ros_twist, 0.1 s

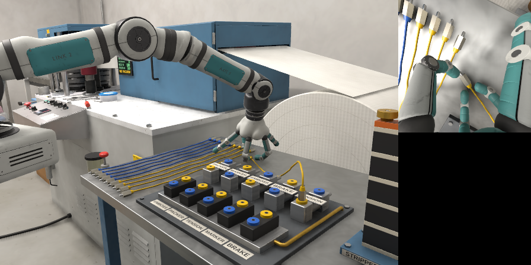R 727 -332 811, 19 18 -97, -69 -67 -26, 41, tips 0 -28 132, 113 -37 129, 17 23 133, -17 23 132, -111 -36 131. Base. Camera -289 -756 1189, 82 50 -26, 51 -86 -3

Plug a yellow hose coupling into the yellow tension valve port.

twist: {linear: {x: 0.001, y: -0.007, z: -0.014}, angular: {x: 0.00, y: 0.00, z: 0.00}}
gripper: {position: 0.039}
thumb: {thumb_x: 0.000, thumb_y: 0.015, thumb_z: 0.001}
index: {index_x: 0.000, index_y: 0.000, index_z: 0.000}
middle: {middle_x: -0.013, middle_y: -0.019, middle_z: 0.001}
ring: {ring_x: 0.015, ring_y: -0.007, ring_z: 0.002}
little: {little_x: 0.000, little_y: 0.000, little_z: 0.000}
cmd_vel: {linear: {x: 0.000, y: 0.000}, angular: {z: 0.00}}
